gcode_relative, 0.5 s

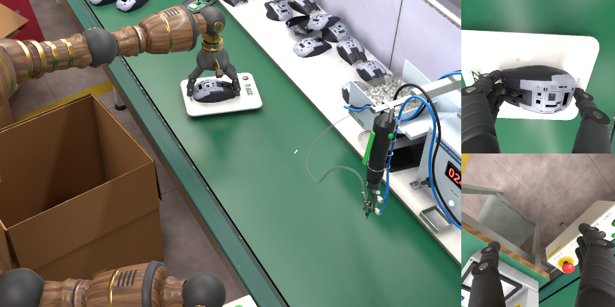R 690 -57 84, 0 0 -100, 0 100 0, 126, tips 0 -75 145, 23 74 147, 0 74 147, -23 74 147. L 391 826 36, 1 0 -100, -88 -47 0, 118, tips 0 70 145, 23 -66 147, 0 -66 147, -23 -66 147. Camera 971 -756 1353, -23 69 -68, 95 32 0

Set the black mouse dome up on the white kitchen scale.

T1 G91 G1 X0.9 Y-2.6 Z0.6 A0.0 B0.0 C-0.2 S126.1
T2 G91 G1 X2.3 Y-7.4 Z69.3 A0.0 B0.0 C-0.2 S126.1
T2 M100 (thumb) 0.0 5.2 -0.2
T2 M100 (index) 0.0 -5.9 -0.1
T2 M100 (middle) 0.0 -5.9 -0.1
T2 M100 (ring) 0.0 -5.8 -0.1
